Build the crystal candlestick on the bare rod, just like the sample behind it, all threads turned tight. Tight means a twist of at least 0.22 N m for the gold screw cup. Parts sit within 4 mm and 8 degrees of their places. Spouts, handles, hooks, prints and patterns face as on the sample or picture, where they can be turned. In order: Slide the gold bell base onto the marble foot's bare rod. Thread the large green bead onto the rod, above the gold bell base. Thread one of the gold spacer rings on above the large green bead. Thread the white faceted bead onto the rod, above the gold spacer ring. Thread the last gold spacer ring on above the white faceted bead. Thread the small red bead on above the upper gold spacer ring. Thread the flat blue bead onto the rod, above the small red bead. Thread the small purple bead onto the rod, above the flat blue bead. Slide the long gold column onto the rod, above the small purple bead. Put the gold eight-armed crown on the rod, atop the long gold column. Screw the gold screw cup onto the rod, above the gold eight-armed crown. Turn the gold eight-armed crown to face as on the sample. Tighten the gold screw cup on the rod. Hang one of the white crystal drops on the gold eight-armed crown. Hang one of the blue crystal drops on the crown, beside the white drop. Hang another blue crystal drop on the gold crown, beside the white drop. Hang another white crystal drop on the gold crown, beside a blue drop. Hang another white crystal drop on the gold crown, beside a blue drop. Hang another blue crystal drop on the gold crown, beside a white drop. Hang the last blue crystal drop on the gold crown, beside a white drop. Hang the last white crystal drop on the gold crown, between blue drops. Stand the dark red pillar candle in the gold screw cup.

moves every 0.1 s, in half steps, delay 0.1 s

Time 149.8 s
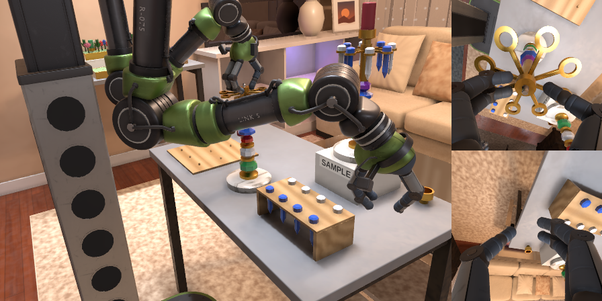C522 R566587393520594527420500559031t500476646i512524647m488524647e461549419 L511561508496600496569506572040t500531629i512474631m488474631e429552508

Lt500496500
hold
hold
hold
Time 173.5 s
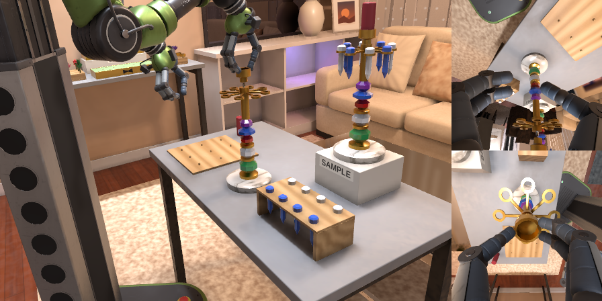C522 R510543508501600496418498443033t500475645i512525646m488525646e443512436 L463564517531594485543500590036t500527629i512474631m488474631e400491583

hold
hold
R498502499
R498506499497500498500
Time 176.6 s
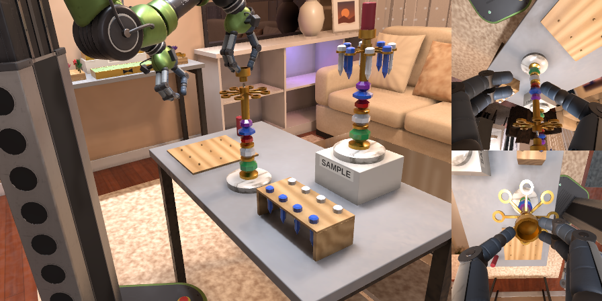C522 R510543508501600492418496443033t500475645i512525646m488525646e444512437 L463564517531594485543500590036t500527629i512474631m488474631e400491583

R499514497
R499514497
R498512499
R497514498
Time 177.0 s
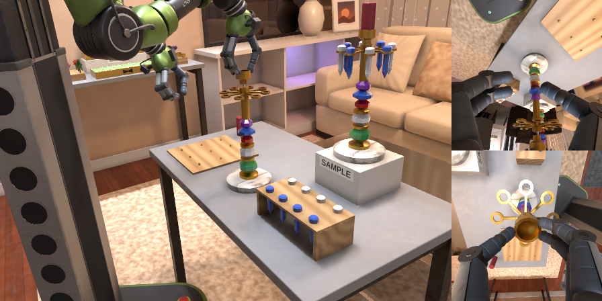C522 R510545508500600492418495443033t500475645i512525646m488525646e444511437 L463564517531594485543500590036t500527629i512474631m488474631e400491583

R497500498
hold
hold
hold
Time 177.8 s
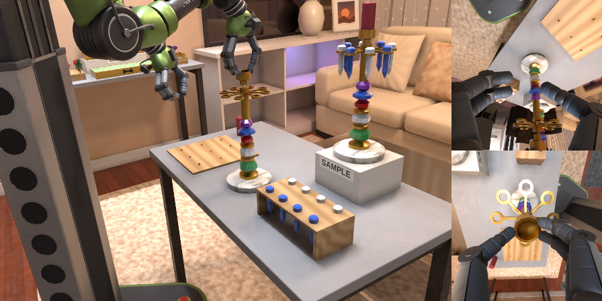C522 R510545508500600492418495443033t500474645i512525646m488524646e444512437 L463564517531594485543500590036t500527629i512474631m488474631e400491583

R500482500
R500482500
hold
hold
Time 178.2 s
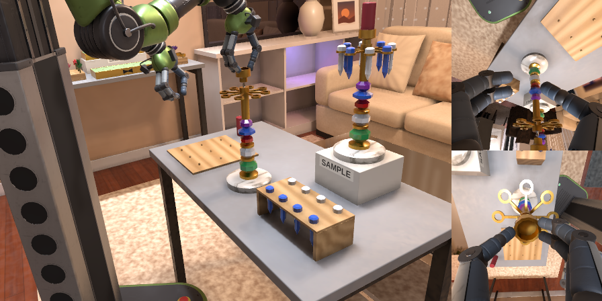C522 R510543508500600492418495443033t500474645i512525646m488524646e444511438 L463564517531594485543500590036t500527629i512474631m488474631e400491583

hold
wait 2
R499504497
R500506496501500503500
R501508494
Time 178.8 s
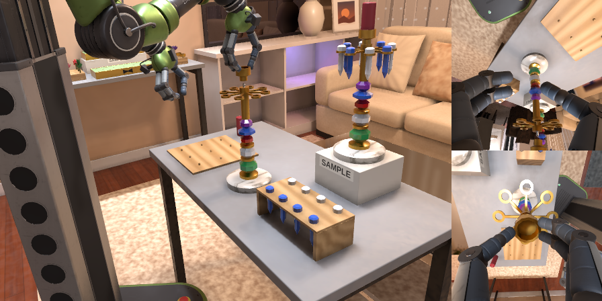C522 R511543508500600492418495443033t500474645i512525646m488524646e444511438 L463564517531594485543500590036t500527629i512474631m488474631e400491583

R501508494
R500510496
R498512496
R497514498
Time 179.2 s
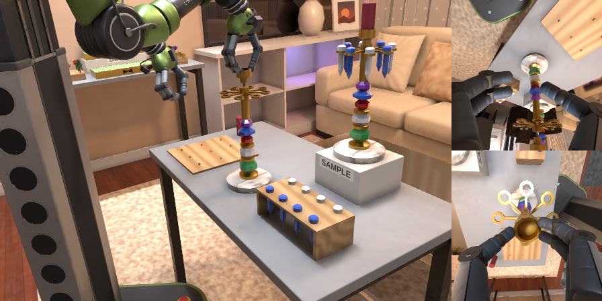C522 R511544508499600492418494443033t500474645i512525646m488524646e444511438 L463564517531594485543500590036t500527629i512474631m488474631e400491583

R497514498
R498512499
R499512497
R499512497
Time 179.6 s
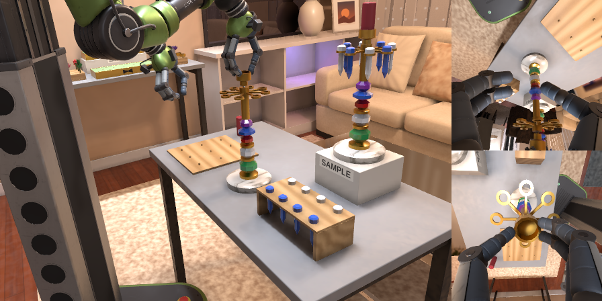C522 R511546508499600492418494443033t500474645i512524646m488524646e444511437 L463564517531594485543500590036t500527629i512474631m488474631e400491583

R499500497
hold
hold
hold
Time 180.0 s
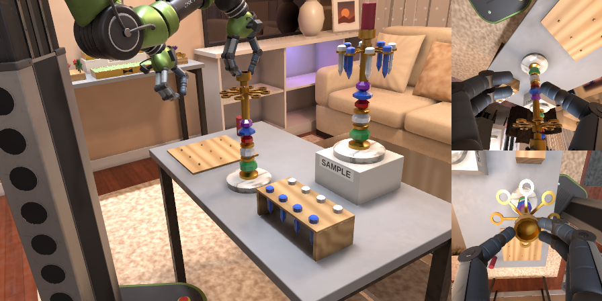C522 R511546508499600492418494443033t500475645i512524646m488524646e444511437 L463564517531594485543500590036t500527629i512474631m488474631e400491583

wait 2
R499494497
R499488497
R498482499
R497478501
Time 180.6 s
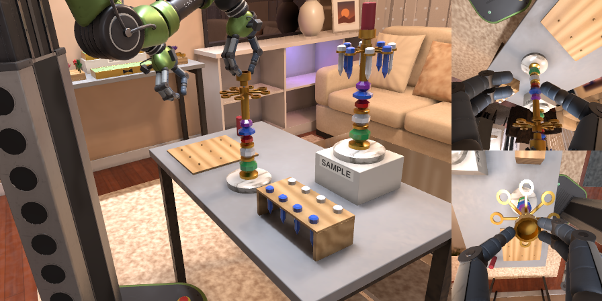C522 R511545508499600492418494443030t500476645i512522645m488524646e444511437 L463564517531594485543500590036t500527629i512474631m488474631e400491583

R496486500i500494499
Rt500504499i500499500m500496499
Rt500504500i500497500m500496500
Rt500495504i500502503m500502503
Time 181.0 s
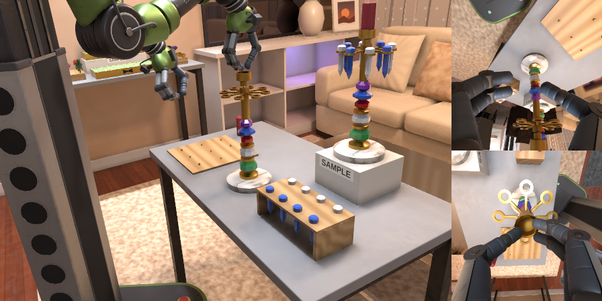C522 R511542508499600492418494443013t500486642i512516644m488516644e445511438 L463564517531594485543500590036t500527629i512474631m488474631e400491583

Rt500496503i500502502m500503502
Rt500495503i500504502m500504502
Rt500496501i500503501
Rt500488500i500511500m500510500
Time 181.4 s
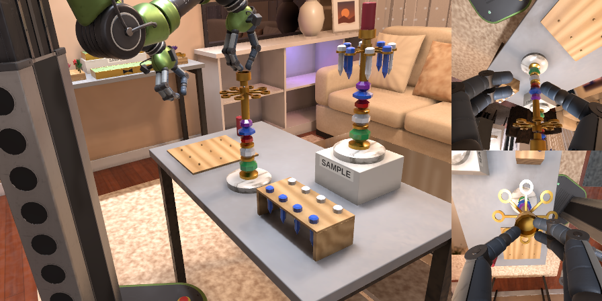C522 R511542508499600492418494443019t500482645i512518646m488519646e445511438 L463564517531594485543500590036t500527629i512474631m488474631e400491583

R498498499t500483500i500516500m500516500
Rt500485500
Ri500509500
hold
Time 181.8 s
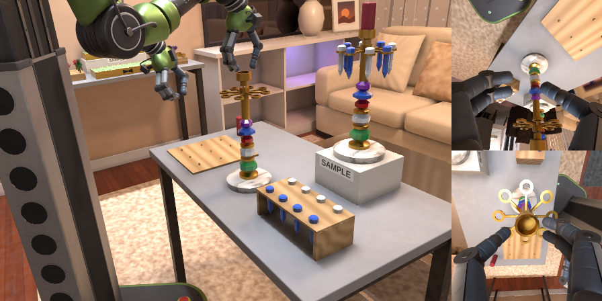C522 R511542509499600492418494443049t500466645i512532647m488533646e445511438 L463564517531594485543500590036t500527629i512474631m488474631e400491583

R498500496t500499500
hold
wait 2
R493512473499512502500t500499500i500501500m500501500
R485524445500526504500
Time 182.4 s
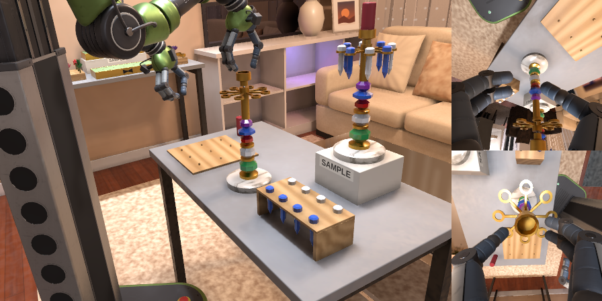C522 R510542508499600492418494443053t500464645i512535647m488535646e445511438 L463564517531594485543500590036t500527629i512474631m488474631e400491583

R476538410500544504500
R470544388501554505500
R464552373501562505500
R463556371501566503500
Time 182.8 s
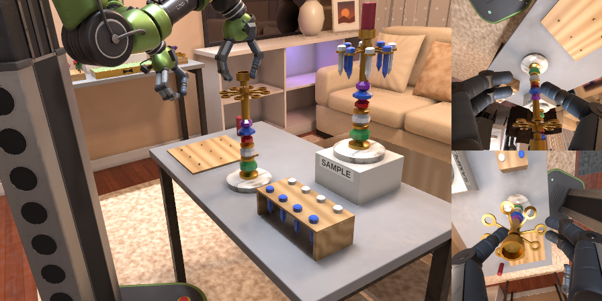C522 R507547495494600493408492462055t500463645i512535647m488535646e440513431 L463564517531594485543500590036t500527629i512474631m488474631e400491583

R463560371500568500500
R465564372501566498500
R466566374500564496500
R466570374501564494500
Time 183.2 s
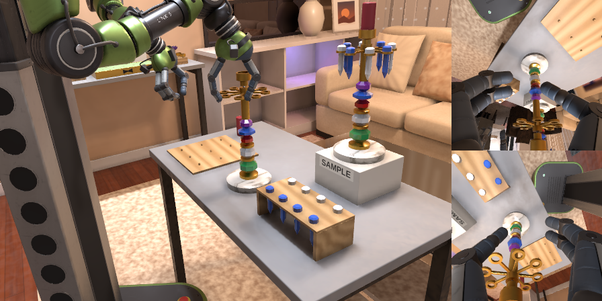C522 R501556475492600497400492498055t500463645i512535647m488535646e429515419 L463564517531594485543500590036t500527629i512474631m488474631e400491583

R464574378500560493500
R463576380501558491500
R462572389499550490500
R463566400499544490500
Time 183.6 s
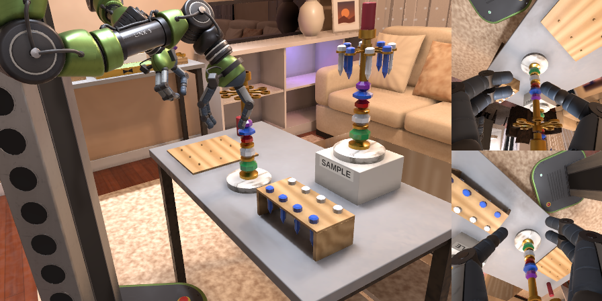C522 R496568457495600500405495530055t500463645i512535647m488535646e417514408 L463564517531594485543500590036t500527629i512474631m488474631e400491583

R468552419501536491500
R474540437500526493500
R483524461500516496500
R491514479499508497500
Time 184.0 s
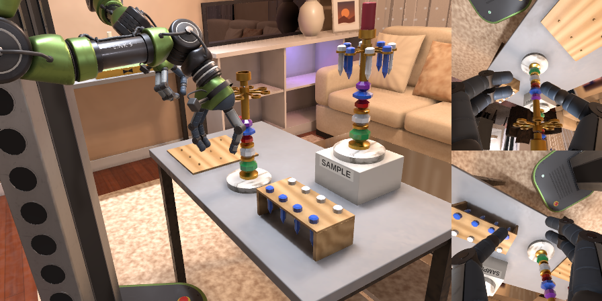C522 R491575444499600500412499547055t500463645i512535647m488535646e407512402 L463564517531594485543500590036t500527629i512474631m488474631e400491583

hold
hold
hold
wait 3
R500502500
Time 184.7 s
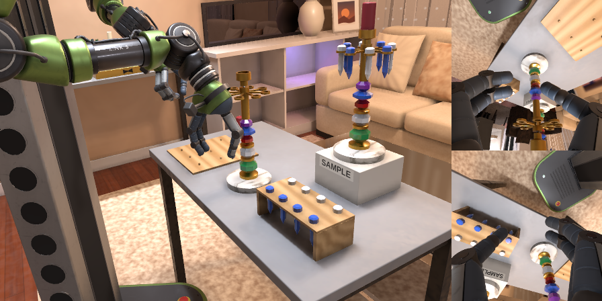C522 R491576442500600500413500550055t500463645i512535647m488535646e406511401 L463564517531594485543500590036t500527629i512474631m488474631e400491583

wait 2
R500506500 L500506500
R500514500e502512501 L498514499e499510502
R500528500e500528500 L498528499e499526502
R500544500e500544500 L499544497e501542503
R500560500e500552500 L501558498e500552500
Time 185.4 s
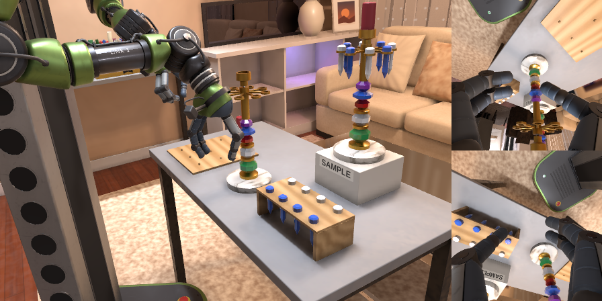C522 R491579443500600500413500549055t500463645i512535647m488535646e406513402 L463567517531594485543500590036t500527629i512474631m488474631e400493583

R500570500e502556501 L500570500e501556498
R498570499e500556500 L500568500e500556500
R498564499e500556500 L498564499e500556500
R498560499e500556500 L498560499e499556502
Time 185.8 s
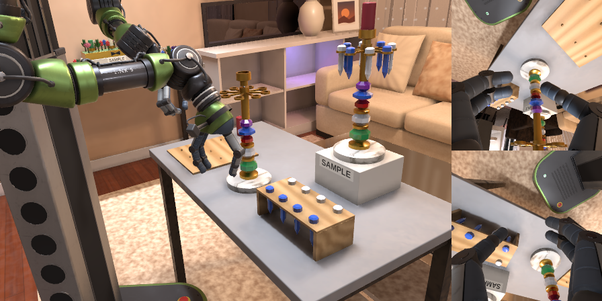C522 R491589443500600500413500550055t500463645i512535647m488535646e406521402 L463577517531594485543500590036t500527629i512474631m488474631e400501583

R498560499e500558500 L498560499e499556502
R500560500e500558500 L500560500e499556502
R500558500e500558500 L500558500e499556502
R500556500e500558500 L500556500e499556502
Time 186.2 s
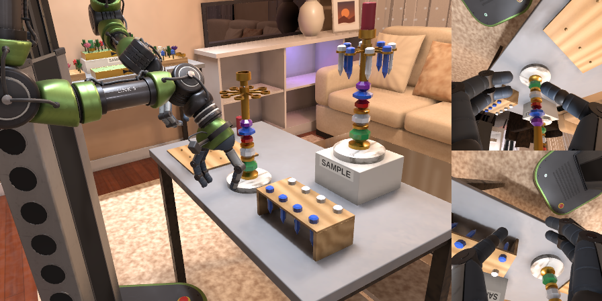C522 R491598443500600500413500550055t500463645i512535647m488535646e406530402 L463586517531594485543500590036t500527629i512474631m488474631e400510583

R501560498e500558500 L500560500e499556502
R499558497e500558500 L498558499e499556502
R499560497e500558500 L499560497e499556502
R498556499e498558499 L499556497e499556502
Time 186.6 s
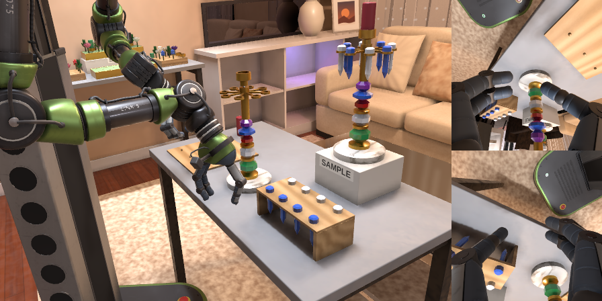C522 R491607443500600500413500549055t500463645i512535647m488535646e406539402 L463595517531594485543500590036t500527629i512474631m488474631e400519583

R500546500e498558499 L501546498e498554503
R500532500e498542499 L500530500e498538503
L500516500
hold
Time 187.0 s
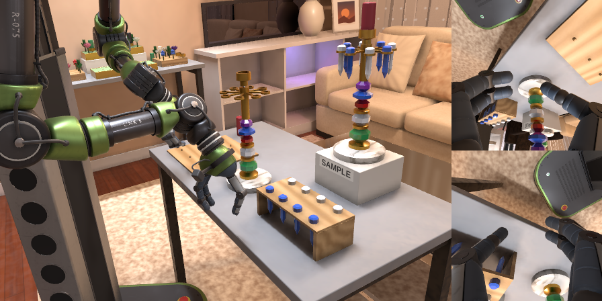C522 R491613443500600500413500550055t500463645i512535647m488535646e406548402 L463601517531594485543500590036t500527629i512474631m488474631e400528583

hold
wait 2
R500502500
R500494500e500492500 L498496499e501492503
R498482499e500480500 L498482499e501478503
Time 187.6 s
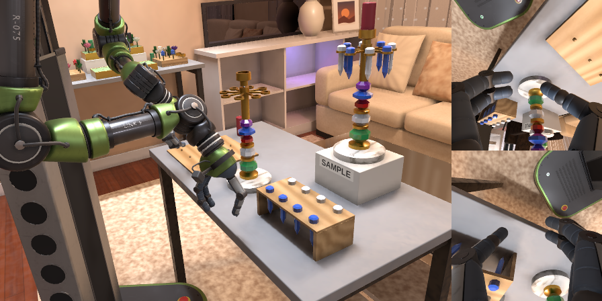C522 R491614443500600500413500549055t500463645i512535647m488535646e406549401 L463602517531594485543500590036t500527629i512474631m488474631e399529583

R498466499e500464500 L498466499e501462503
R498452499e500452500 L500450500e499450502
R500438500e500446500 L500436500e498442503
R500438500e500444500 L500436500e499442502
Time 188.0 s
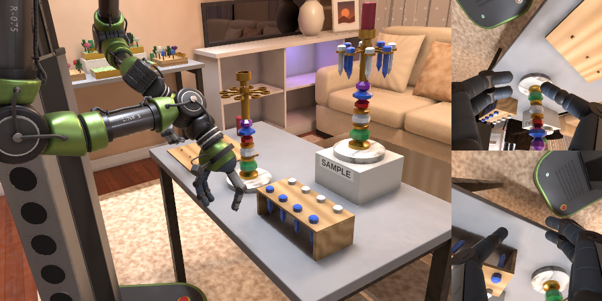C522 R491609443500600500413500550055t500463645i512535647m488535646e406544401 L463597517531594485543500590036t500527629i512474631m488474631e400524583

R500440500e500444500 L499440497e499442502
R499444497e500444500 L499446497e500442500
R499446497e500442500 L499446497e500442500
R499446497e500442500 L500446500e499440502
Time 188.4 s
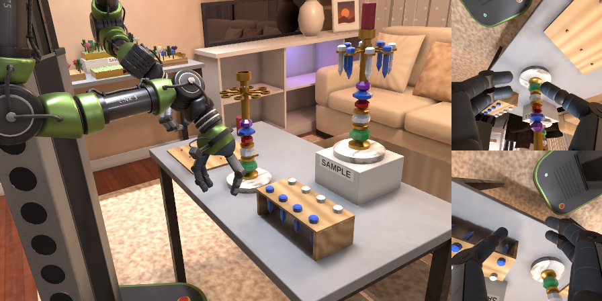C522 R491599443500600500413500549055t500463645i512535647m488535646e406536401 L463587517531594485543500590036t500527629i512474631m488474631e399515583

R500446500e500442500 L500446500e499440502
R500444500e500442500 L500444500e499440502
R500446500e500442500 L498446499e499440502
R498444499e500442500 L498444499e499440502
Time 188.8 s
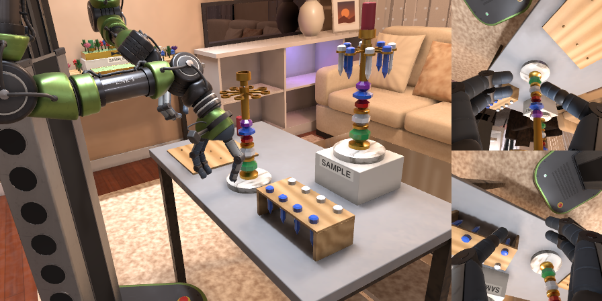C522 R491590443500600500413500550055t500463645i512535647m488535646e406526401 L463578517531594485543500590036t500527629i512474631m488474631e399506583

R498446499e500442500 L498446499e499442502
R498448499e500442500 L500446500e500442500
R500454500e502442501 L500452500e500442500
R500466500e502450501 L501466498e501452498
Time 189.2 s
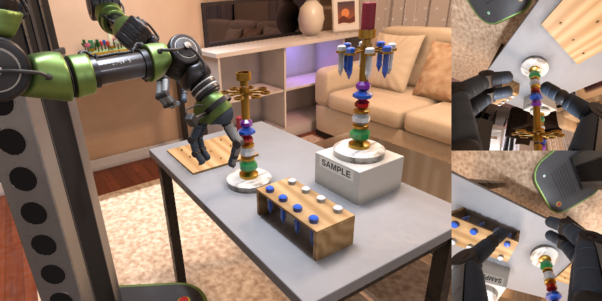C522 R491581443500600500413500550055t500463645i512535647m488535646e406517401 L463569517531594485543500590036t500527629i512474631m488474631e399497583

hold
L499492497
L498498499
hold
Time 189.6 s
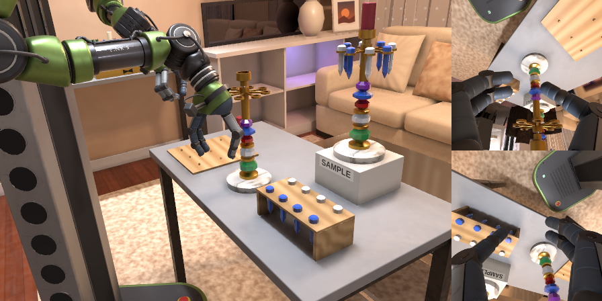C522 R491577443500600500413500549055t500463645i512535647m488535646e406511401 L463565517531594485543500590036t500527629i512474631m488474631e400491583

R499500497
hold
hold
R508482523500490500500t500501500i500499500m500499500
R518462549500480500500i500499500
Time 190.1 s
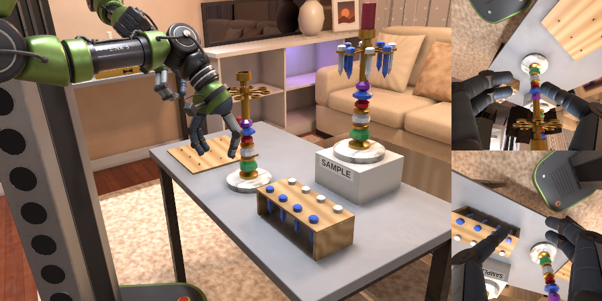C522 R491577443500600500413500550055t500463645i512535647m488535646e406511401 L463564517531594485543500590036t500527629i512474631m488474631e400491583

R529438579500464500500i500499500
R537424597500452500500i500501500
R540414608500444500500i500501500
R541410613500438500500
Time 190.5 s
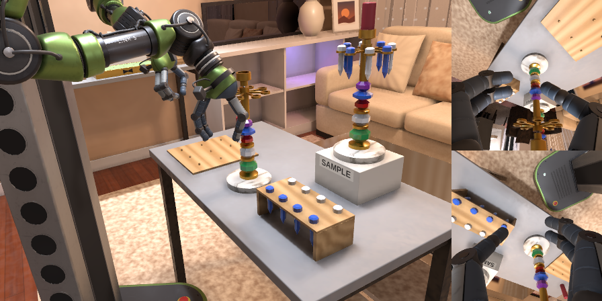C522 R494569452500600500407500536054t500463646i512535647m488535646e412513404 L463564517531594485543500590036t500527629i512474631m488474631e400491583

R537408616500434500500
R537406616502430501500
R536404615502430501500
R535406617502430501500
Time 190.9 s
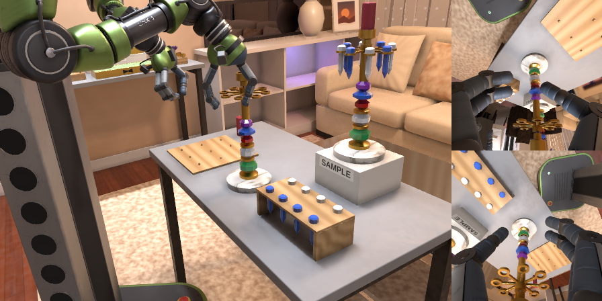C522 R501554470500600499400500502054t500464646i512535646m488535646e422515412 L463564517531594485543500590036t500527629i512474631m488474631e400491583

R534412621501432498500
R532424625501436498500
R530450625501442498500
R526476619502450501500
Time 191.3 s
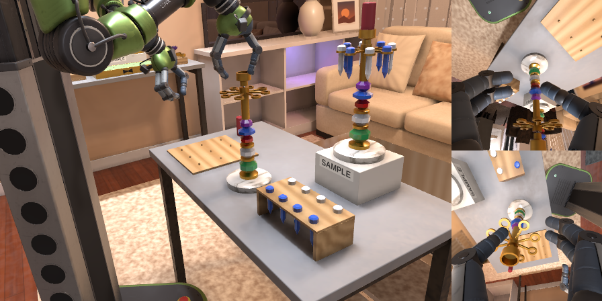C522 R507540489500600499406500465054t500464646i512535646m488535646e434515424 L463564517531594485543500590036t500527629i512474631m488474631e400491583

R519504596502464501500
R512520567502478501500
R505522535
R502514517
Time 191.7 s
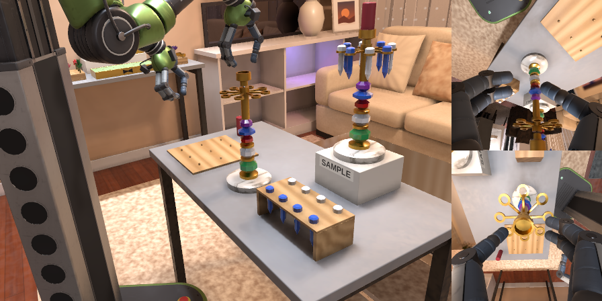C522 R510538506500600499416499445054t500464646i512535646m488535646e443512434 L463564517531594485543500590036t500527629i512474631m488474631e400491583

hold
hold
hold
R497518498
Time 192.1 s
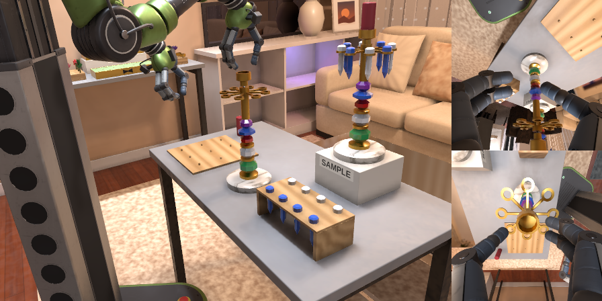C522 R511540508500600500417500444054t500464646i512535646m488535646e443512436 L463564517531594485543500590036t500527629i512474631m488474631e400491583

R497532498
R497542498
R497538498501498498500
R497532498
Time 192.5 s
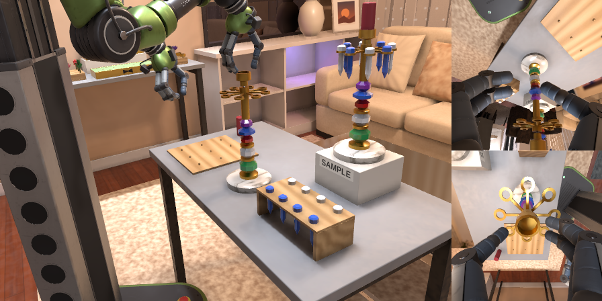C522 R511544508500600500417500444054t500464646i512535646m488535646e443512435 L463564517531594485543500590036t500527629i512474631m488474631e400491583

R498522496
R499514497500500500500
hold
hold
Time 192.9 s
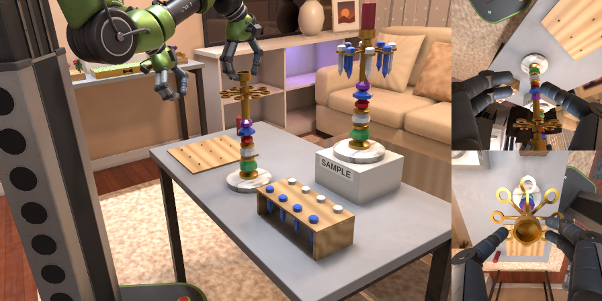C522 R510548508500600500418500443054t500464646i512535646m488535646e442513434 L463564517531594485543500590036t500527629i512474631m488474631e400491583

Rt500504500i500496500m500496500
Rt500512500i500488500m500488500
R497502498t500512500
Rt500512500i500488500m500488500
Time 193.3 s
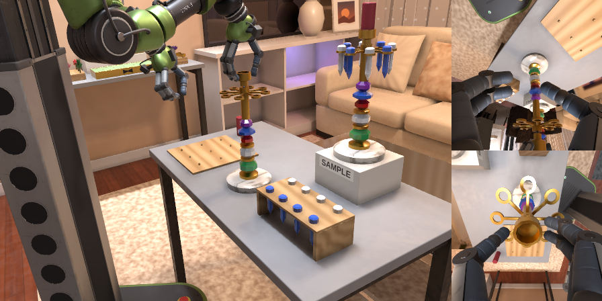C522 R511548508500600500418500443047t500467646i512532647m488531646e442513434 L463564517531594485543500590036t500527629i512474631m488474631e400491583

Rt500502500i500499500m500499500
Rt500506498i500496499m500497499
Rt500511495i500493497m500493497
Rt500513495i500491497m500491497
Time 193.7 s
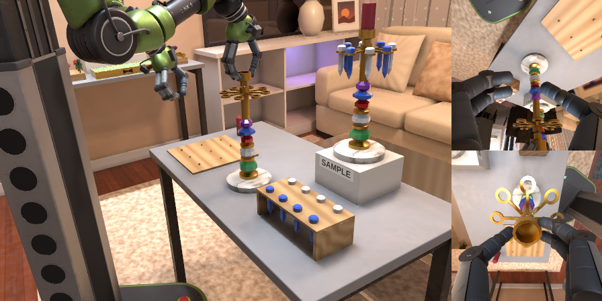C522 R510548508500600500418500443035t500474646i512526647m488525647e442513434 L463564517531594485543500590036t500527629i512474631m488474631e400491583

Rt500514496i500489497m500490497
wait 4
R498502499
R498504499
hold
hold
hold
R498506496500546500500t500512497i500491498m500491498
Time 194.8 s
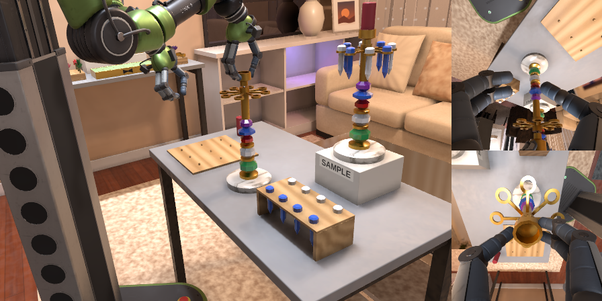C522 R511548508500600500418500443033t500475645i512525646m488524646e442513434 L463564517531594485543500590036t500527629i512474631m488474631e400491583

R498504496500594500500t500511497m500492498
R498504496500632500500t500510497i500492498
R498504496501648498500
R498504496499652497500t500510498i500493499m500493499
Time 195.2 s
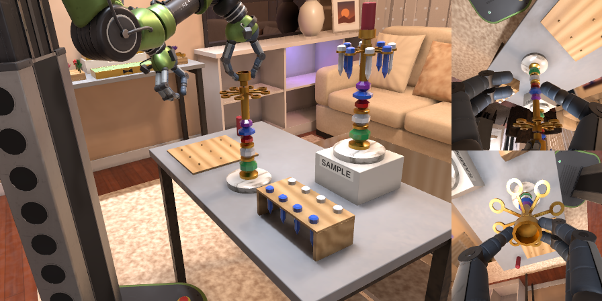C522 R510548508499600500401499485033t500474645i512525646m488524646e443512437 L463564517531594485543500590036t500527629i512474631m488474631e400491583

R499504497499646497500t500507498i500495499m500495499
R499502497499610497500t500503500i500498500m500498500
R499502497498560499500t500499500i500501500m500501500
R499504497498486499500t500498500i500502500m500502500
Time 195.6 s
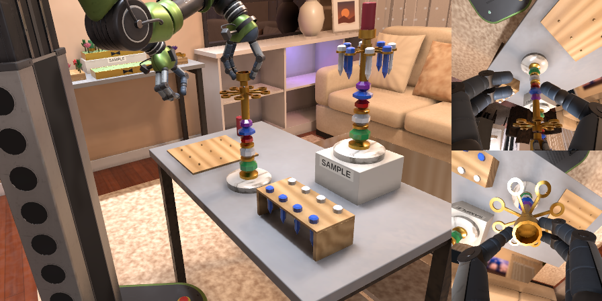C522 R511548508500600501415499553034t500473645i512525646m488524646e447509446 L463564517531594485543500590036t500527629i512474631m488474631e400491583

R499504497498422499500t500497500i500503500m500503500
R499502497498378499500
R498500496500358500500t500499500
R498500499501350498500m500501500
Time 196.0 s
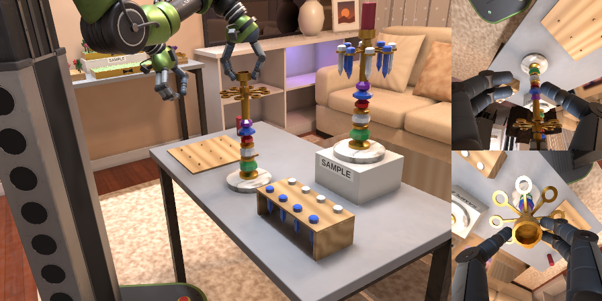C522 R510549508499600500402499518040t500470645i512528646m488527646e446510443 L463564517531594485543500590036t500527629i512474631m488474631e400491583

R498500499502356497500t500504500i500496500m500496500
R500500500502394497500t500501500i500495500
R501498498502444497500t500499500m500496500
R501500498501518498500t500499500i500495500m500496500
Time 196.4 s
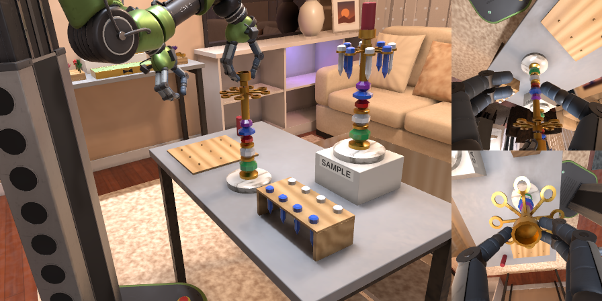C522 R510549508499600499413499450037t500471645i512525647m488525646e442512435 L463564517531594485543500590036t500527629i512474631m488474631e400491583

R499500497501580498500t500503500i500498500m500499500
R499502497501624498500t500508499i500496499m500496499
R500500500501644498500t500510498i500495498m500494498
R501500498501652498500
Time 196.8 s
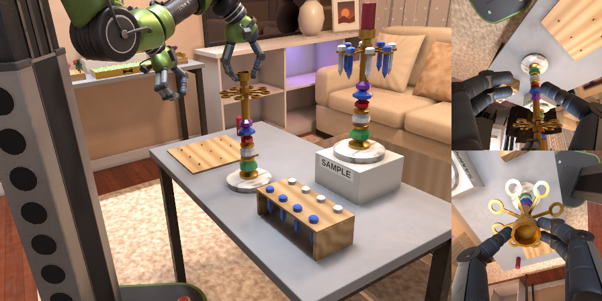C522 R510549508499600500401499485035t500472646i512524647m488524646e442512437 L463564517531594485543500590036t500527629i512474631m488474631e400491583

R501500498499646497500t500507498i500495499m500495499
R501500498499610497500t500502500i500498500m500498500
R501498498498560496500t500498500i500501500m500501500
R501500498499488497500t500497500i500502500m500502500
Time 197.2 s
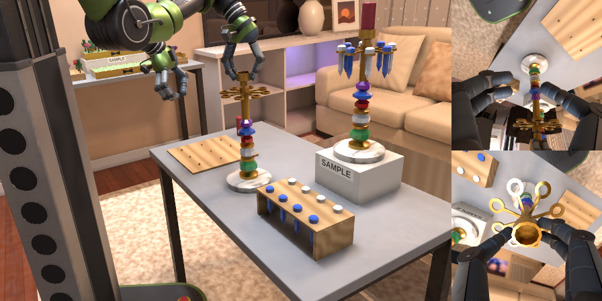C522 R510549508499600501415499553035t500472645i512524647m488524647e447509446 L463564517531594485543500590036t500527629i512474631m488474631e400491583

R501500498498424499500t500496500i500503500m500503500
R499502497500378500500m500503500
R498500496500356500500t500499500
R498500496501350498500t500501500i500503500m500503500
